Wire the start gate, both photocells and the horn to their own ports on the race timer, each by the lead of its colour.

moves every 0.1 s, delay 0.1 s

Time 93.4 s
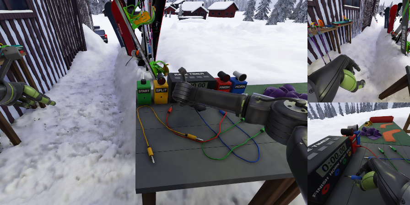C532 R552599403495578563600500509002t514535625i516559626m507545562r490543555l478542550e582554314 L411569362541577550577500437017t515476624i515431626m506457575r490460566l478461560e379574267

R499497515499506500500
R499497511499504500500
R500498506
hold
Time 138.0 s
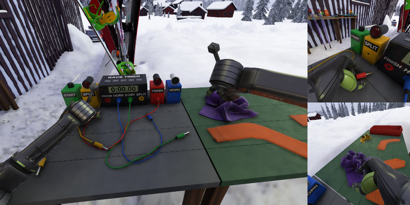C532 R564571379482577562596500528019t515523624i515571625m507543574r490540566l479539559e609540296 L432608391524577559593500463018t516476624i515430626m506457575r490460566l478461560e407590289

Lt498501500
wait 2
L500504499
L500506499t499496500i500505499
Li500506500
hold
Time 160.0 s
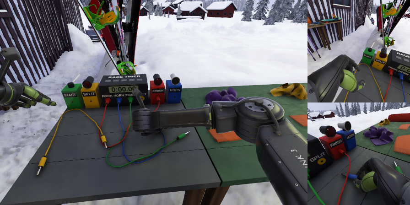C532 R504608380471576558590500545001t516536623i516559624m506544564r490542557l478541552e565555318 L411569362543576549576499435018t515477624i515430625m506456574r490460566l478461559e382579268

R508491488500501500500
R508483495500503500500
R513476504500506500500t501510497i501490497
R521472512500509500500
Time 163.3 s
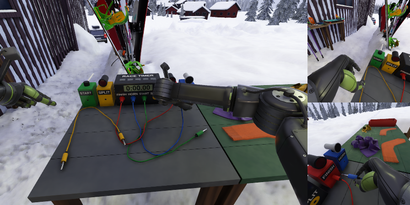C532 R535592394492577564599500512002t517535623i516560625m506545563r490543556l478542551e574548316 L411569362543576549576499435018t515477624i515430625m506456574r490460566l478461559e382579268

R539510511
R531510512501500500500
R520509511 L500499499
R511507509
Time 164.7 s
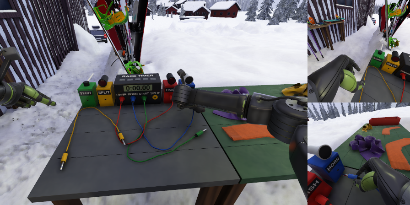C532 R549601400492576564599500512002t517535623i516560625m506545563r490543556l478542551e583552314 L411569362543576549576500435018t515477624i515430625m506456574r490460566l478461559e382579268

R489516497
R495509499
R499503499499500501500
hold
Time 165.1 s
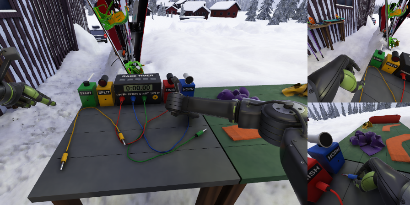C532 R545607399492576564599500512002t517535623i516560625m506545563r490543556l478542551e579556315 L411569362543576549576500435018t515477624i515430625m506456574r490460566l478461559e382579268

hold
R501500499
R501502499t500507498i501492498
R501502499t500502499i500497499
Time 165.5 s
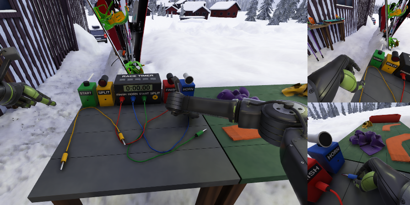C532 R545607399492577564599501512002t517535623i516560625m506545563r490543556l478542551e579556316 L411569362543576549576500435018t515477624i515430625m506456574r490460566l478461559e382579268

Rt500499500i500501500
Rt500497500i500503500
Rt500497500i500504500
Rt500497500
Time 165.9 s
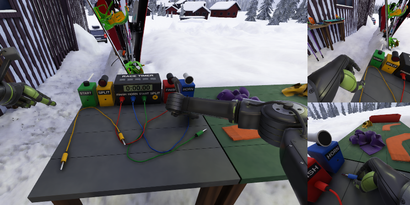C532 R545608399492577564599501512005t517533624i516562625m506545563r490543556l478542551e579556316 L411569362543576549576500435018t515477624i515430625m506456574r490460566l478461559e382579268

Rt500496500m500499504r500499504l501499503
Rt499496500i499502500l500499503
R501499501t499497501m500499507r500498507l501498506
R500500505i500502501m500500504l500499503
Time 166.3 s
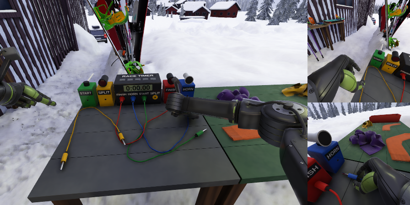C532 R545608399492577564599501512011t516528624i515565625m506544566r490542559l478541554e579556316 L411569362543576549576500435018t515477624i515430625m506456574r490460566l478461559e382579268

R499502508r500500503l500500503
R499504506m500500502r500500502l500500502
R500505502500500500500m500500502r500500502l501499502
Ri499501500m500500502l501500501
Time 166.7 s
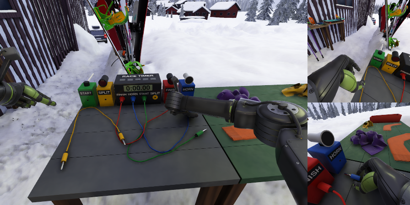C532 R545608402492576564599500512012t516527625i516566625m506543570r490541564l478540558e577557317 L411569362543576549576500435018t515477624i515430625m506456574r490460566l478461559e382579269

Rm500500502l501500501 L501499500
Rm500500502
Rt499500499
Rt499506499i499497500m500500502r500500501
Rt499505500
R500505499i500496500
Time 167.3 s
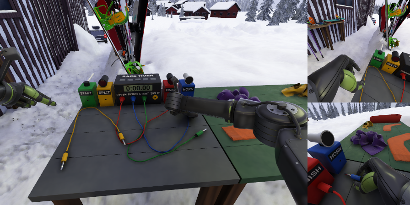C532 R545608402492576564599500512009t515530624i515565625m507543574r490541565l479540559e577557317 L411569362543576549576500435018t515477624i515430625m506456574r490460566l478461559e382579269

Rt500503500i500496500
Rt499504500i500495500
Rt499505500i500495500
Ri500494500
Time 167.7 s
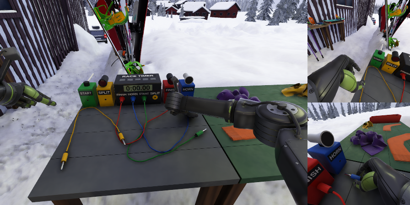C532 R545608402493576565599500512004t515534624i516563626m507543574r490541566l479540559e577557317 L411569362543576549576500435018t515477624i515430625m506456574r490460566l478461559e382579269

Rt500505500i501493500
Rt500505498i501492497
Rt501516494i502482493m500500498r500500498l500500499
Rt502525489i504473488m500500497r500500497l500500497
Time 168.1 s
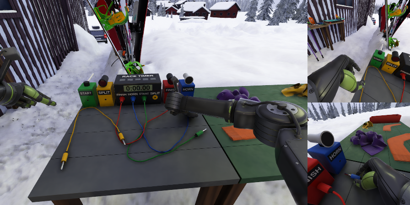C532 R545608402492576565599500512001t516535625i516561626m507543574r490541566l479540559e577557317 L411569362543576549576500435018t515477624i515430625m506456574r490460566l478461559e382579269

Rt503528487i505472487m500500497
Rm500500497r500500497
R500501499m500500497r500500497l501501498
R501495498m500500497l501501498
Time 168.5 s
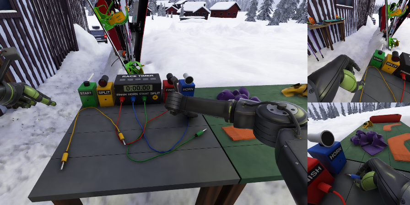C532 R545608402492576564599500512000t516537624i516560626m507543570r490541562l479540556e577557317 L411569362543576549576500435018t515477624i515430625m506456574r490460566l478461559e382579269

R508484497m500500497r500500497l500501498
R515475495500499500500t502524490i504475489m500500497l500500498
R518479496t502515495i503483494m500500497r500501497l500500498
R517489499500499500500t501512496i501487495m500500497l500501498
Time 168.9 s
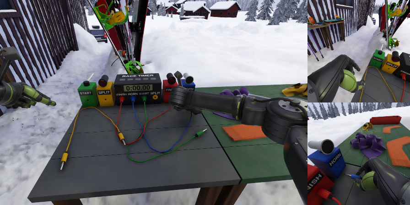C532 R548601401492577564599500513000t515537624i517560626m507544567r490540559l479541553e580554315 L411569362543576549576500435018t515477624i515430625m506456574r490460566l478461559e382579268

R511496501m500500497r500501498l500501498
R504499500t503513496m500501498
Ri502487496r499501499
hold
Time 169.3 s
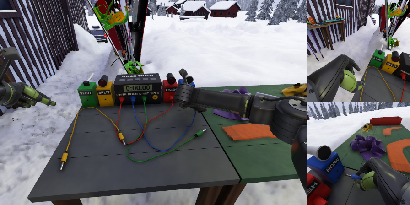C532 R552600401491577563599500514001t514536624i516560625m507544563r490542557l478542551e584552314 L411569362543576549576500435018t515477624i515430625m506456574r490460566l478461559e382579268

hold
R500498503499502500500
R499496509498504500500
R498496513498505500500
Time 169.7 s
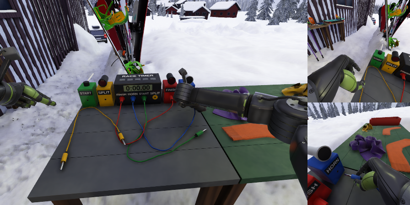C532 R552599402493577563599500511001t515536624i516560626m507544563r490542556l478542551e583552314 L411569362543576549576500435018t515477624i515430625m506456574r490460566l478461559e382579268

R498496513499505500500
R498496510499504500500
R499497507
hold
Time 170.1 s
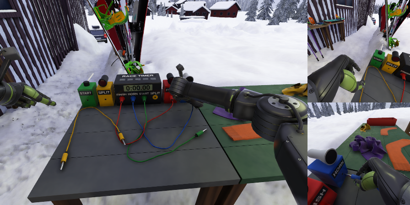C532 R551598407497579561600500505001t515536624i516560626m507544563r490542556l478542551e575553316 L411569362543576549576500435018t515477624i515430625m506456574r490460566l478461559e382579268

R501499500
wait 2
R501499500
R501499501501499500500
R501499501501498500500
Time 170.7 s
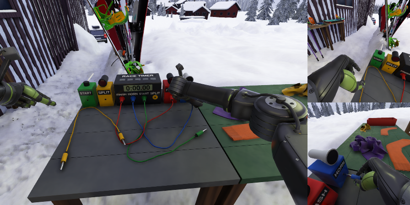C532 R551598408497579562600500505001t515536624i516560626m507544563r490542556l478542551e573553317 L411569362543576549576500435018t515477624i515430625m506456574r490460566l478461559e382579268

R501499501
R501499502
R500499502
R500499501
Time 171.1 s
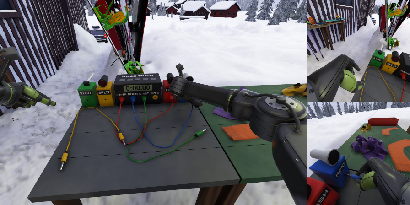C532 R551598409496578562600500507001t515536624i516560626m507544563r490542556l478542551e573553317 L411569362543576549576500435018t515477624i515430625m506456574r490460566l478461559e382579268

R500499501
R501499502
R501499503
R501499503
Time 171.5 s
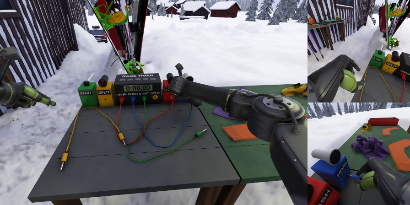C532 R551598410496578562600500507001t515536624i516560626m507544563r490542556l478542551e572553317 L411569362543576549576500435018t515477624i515430625m506456574r490460566l478461559e382579268

R501499502
R500499502t504514495m500501499r500501499
R500499502
R500499502
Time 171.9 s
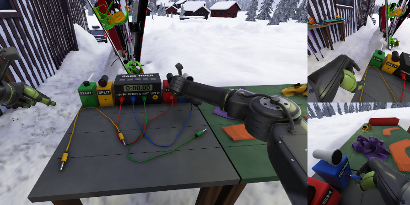C532 R551598412496578562600500507001t514536624i516560626m507545563r490542556l478542551e571554317 L411569362543576549576500435018t515477624i515430625m506456574r490460566l478461559e382579268

R501499499t504516495i502485495
Rt504518494i503483494
hold
hold
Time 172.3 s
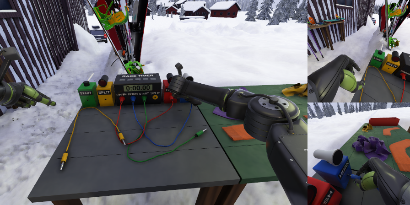C532 R551598412496578562600500507001t515536624i516560626m507545562r490543556l478542551e570554317 L411569362543576549576500435018t515477624i515430625m506456574r490460566l478461559e382579268

R501499499
hold
Rt503515495i502486495
R500499500t503513496i501488496
R499499500
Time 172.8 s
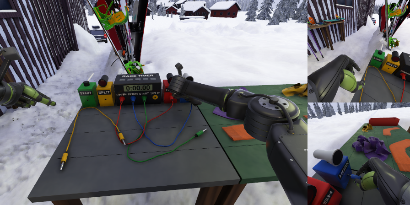C532 R551598412496578562600500507001t515536624i516560626m507545562r490543556l478542551e570554317 L411569362543576549576500435018t515477624i515430625m506456574r490460566l478461559e382579268

R499499500i502488496
R500499501t503513496
Ri502487496
R501499501t504516494i503484494
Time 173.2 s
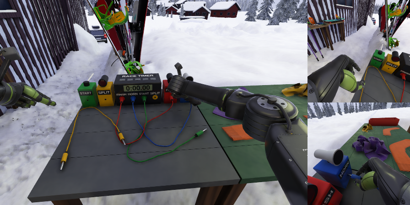C532 R550598412496578562600500507001t515536624i515560626m507545562r490543556l478542551e570554318 L411569362543576549576500435018t515477624i515430625m506456574r490460566l478461559e382579268

R501499502t504519493i503482493
R500499503t505521492i504479492
R500499503t505523490i504477491
R500499503t505525489i504475489
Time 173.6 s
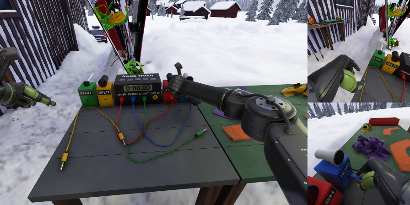C532 R550598413496578562600500507001t515536624i516560626m507545562r490543556l478542551e569554318 L411569362543576549576500435018t515477624i515430625m506456574r490460566l478461559e382579268

R499499504
R498499504
R499499503500499500500
hold
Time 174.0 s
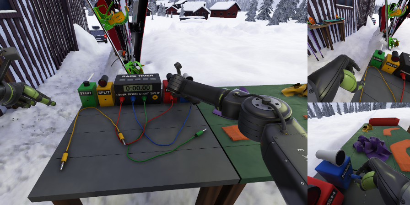C532 R550598414496578562600500506000t515537624i518560626m507545562r490543556l478542551e567554318 L411569362543576549576500435018t515477624i515430625m506456574r490460566l478461559e382579269

hold
Rt503515494i501484494
R499499501t501503499i500497499
Rt500498500i500502500
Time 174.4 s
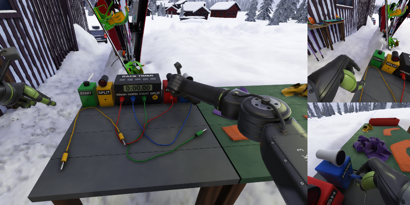C532 R550598414496579562600500506001t515537624i517561626m507545562r490543556l478542551e567554318 L411569362543576549576500435018t515477624i515430625m506456574r490460566l478461559e382579269

Rt500496500i500503500
R500499499t500493500i500504500m500499502r500499501l500499501
R501500495t500493500i499503499m500498506r500499502l501498503
R504500487t500496500i498502499m500498507r500498506l501498505
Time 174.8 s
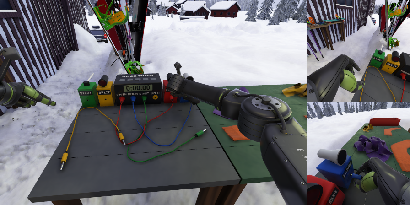C532 R550598414496579562600500507008t515532624i517566626m507545563r490542556l478541551e567554318 L411569362543576549576499435018t515477624i515430625m506456574r490460566l478461559e382579268

R505501481t500504500i498495499m499499510r500498509l501499508
R504500486t500504500i499496500
R502499496t500504500i500496500
Rt500503500i500496500m500501501l500500501
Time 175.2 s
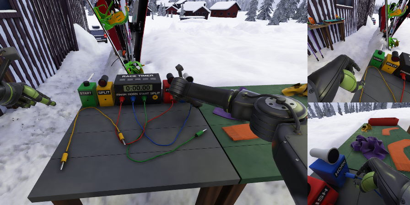C532 R551599409496578562600500507005t515533624i515563625m506543574r490540565l479539559e573553317 L411569362543576549576500435018t515477624i515430625m506456574r490460566l478461559e381579268

Ri500495500
Rt500503500
R501499499t500503500i501495500
R501499500t500503500i501495500
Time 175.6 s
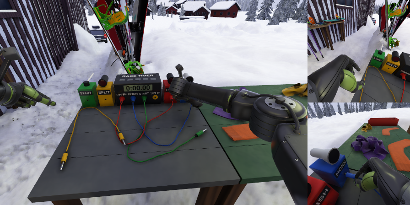C532 R551599409496579562600500507000t515536624i516558625m506544574r490540566l479539560e573553317 L411569362543576549576500435018t515477624i515430625m506456574r490460566l478461559e382579268

R500499502t500503500i500498500
R500499504t500503499i500496498
R500500506t502511496i502488495m500500497r500501498l500500498
R500500507t503518493i504480491r500500497l501500497
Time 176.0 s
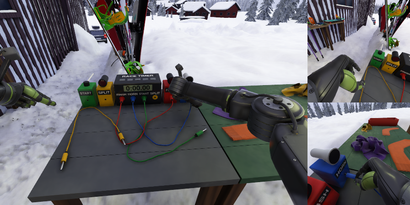C532 R551599410496579562600500507000t514537624i516557626m506544574r490540566l479539560e572553317 L411569362543576549576500435018t515477624i515430625m506456574r490460566l478461559e382579269

R499499508t504519492i504479491m500500497
R499499509t503519492m500500497r500500497l501501497
R498499509m500500497r500500497
R499499508t503518493m500500497l500500498
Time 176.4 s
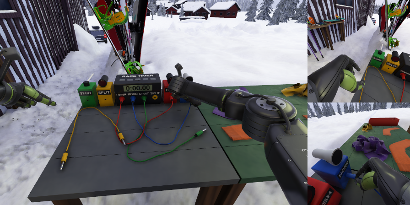C532 R551599413496579561600500506000t514539623i516556625m506544570r490540562l479540556e569554318 L411569362543576549576500435018t515477624i515430625m506456574r490460566l478461559e382579269

R499499509m500500497r500500497l500500498
R499499509
Rm500500497r500501497l500501498
R499499504
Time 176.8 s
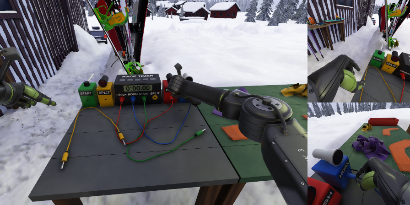C532 R551599414497579561600500506000t513539623i516556625m506544567r490540559l479540554e567555319 L411569363543576549576500435018t515477624i515430625m506456574r490460566l478461559e382579270

R500499499m500500497r500501498l500501498
R500499499
hold
Rm500501499r500501499l500501499
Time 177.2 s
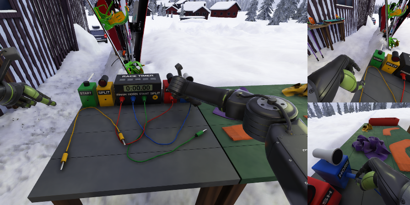C532 R551599412496579561600500507000t515539623i516556625m506544564r490541557l478541552e570554318 L411569362543576549576500435018t515477624i515430625m506456574r490460566l478461559e382579269

hold
R500499500 L501499499500501500500
R500499498r499502500 L501499499500504500500
R500499497r499501500 L500499499500508500500
Rt501510496i502488495m500500502r500500502l500499501 L500500498500514500500
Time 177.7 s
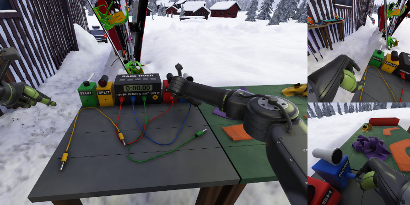C532 R551599412496579562600500507000t515539623i516556625m506545563r490542556l478542551e570554317 L411569362544576547574499433018t515477624i515430625m506456574r490460566l478461559e381579268

R500498498t500496499i500503499m500499503r500498506l501498505 L500501497500517500500
Rt499486501i499513500m500499509r500499506 L501503496500518501500
Rt499484501i499515500m500499505r500499504 L502503496500519501500
R501495498m500500503r500500502l500500502 L503504495500519500500
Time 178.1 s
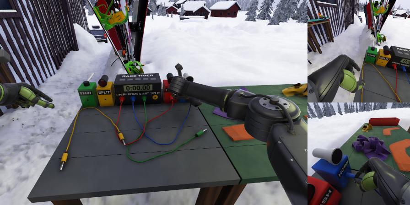C532 R551599411496579562600500507002t515535623i516559624m506544567r490541561l478540555e571554317 L412570361553577536556499417018t515477624i515430625m506456574r490460566l478461559e380579265

R502492496t500495500i499504500m500500502r500500502 L504505495500518500500
R503486491r500500502l500500502 L504505494501518500500
R504480487500498500500m500500502r500500502 L505505493501519500500
R507474479501495500500m500500502r500500502l500500502 L505506493500519500500
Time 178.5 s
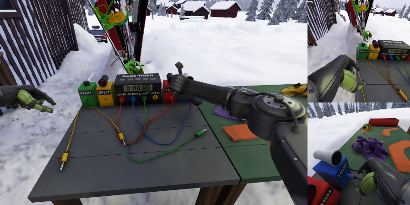C532 R551596410496578562600500507019t515523624i515571625m507544571r490541564l478540557e573552317 L413573358561576520531500405018t515477624i515430625m506456574r490460566l478461559e380581264

R511470472501493501500 L506507492500519500500
R515470468501492501500m500500502r500499501 L506508492500518500500
R516472466501492500500l501499501 L506509491500518501500
R517475465501492500500 L506509491500519501500
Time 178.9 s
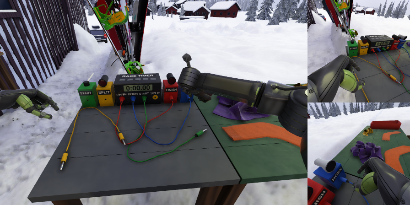C532 R554586401490578562599500515019t515523624i515571625m507544573r490541565l478540559e588545311 L415575355565576505507500400018t515477624i515430625m506456574r490460566l478461559e381582266

R518477465500492500500 L506509491500519500500
R518480468500492500500 L506510491500518500500
R516484472501491500500 L507510491500518500500
R511490480501492500500 L507510490500519500500
